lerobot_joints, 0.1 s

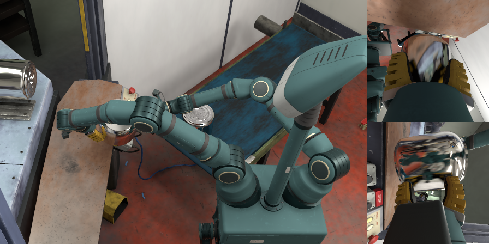R joints -34 86 30 69 79 39 104, 342 507 424, -36 93 -2, -38 -12 92, 63. L joints 87 25 15 80 25 76 16, 277 662 435, 49 -43 -75, 87 30 40, 68. Torso joints 25. Camera -855 435 1812, 65 -6 -76, -2 -100 6
{"right_j1.pos": -34.2, "right_j2.pos": 85.5, "right_j3.pos": 30.3, "right_j4.pos": 68.9, "right_j5.pos": 78.6, "right_j6.pos": 39.0, "right_j7.pos": 104.4, "right_grip.pos": 72, "left_j1.pos": 87.0, "left_j2.pos": 25.5, "left_j3.pos": 15.0, "left_j4.pos": 80.4, "left_j5.pos": 25.4, "left_j6.pos": 76.2, "left_j7.pos": 16.0, "left_grip.pos": 78, "t1.pos": 25.4}

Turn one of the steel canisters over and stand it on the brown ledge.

{"right_j1.pos": -37.5, "right_j2.pos": 91.1, "right_j3.pos": 35.1, "right_j4.pos": 63.2, "right_j5.pos": 85.9, "right_j6.pos": 33.3, "right_j7.pos": 103.7, "right_grip.pos": 69, "left_j1.pos": 83.0, "left_j2.pos": 27.9, "left_j3.pos": 11.6, "left_j4.pos": 73.6, "left_j5.pos": 19.4, "left_j6.pos": 77.2, "left_j7.pos": 24.7, "left_grip.pos": 71, "t1.pos": 25.5}
